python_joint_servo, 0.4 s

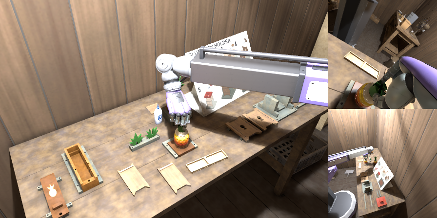R joints -47 85 296 26 -112 -133, 465 546 124, 0 0 -100, -100 -8 0, 8, tips 15 27 121, 15 67 123, 6 33 78, -8 29 70, -16 30 61. Torso joints 697. Base. Camera -199 818 756, 75 -23 -62, -29 -96 -1
arm.servo_j([-0.824, 1.479, 0.296, 0.459, -1.947, -2.326])
arm.gripper.move(0.008)
arm.move_thumb(0.015, 0.027, 0.121)
arm.move_index(0.015, 0.067, 0.123)
arm.move_middle(0.006, 0.033, 0.078)
arm.move_ring(-0.008, 0.029, 0.070)
arm.move_little(-0.016, 0.030, 0.061)
torso.move(0.697)
base.move(0.000, 0.000, 0.000)

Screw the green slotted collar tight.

arm.servo_j([-0.764, 1.472, 0.236, 0.633, -1.609, -1.786])
arm.gripper.move(0.000)
arm.move_thumb(0.016, 0.040, 0.117)
arm.move_index(0.017, 0.054, 0.120)
arm.move_middle(0.007, 0.032, 0.072)
arm.move_ring(-0.008, 0.028, 0.065)
arm.move_little(-0.016, 0.031, 0.057)
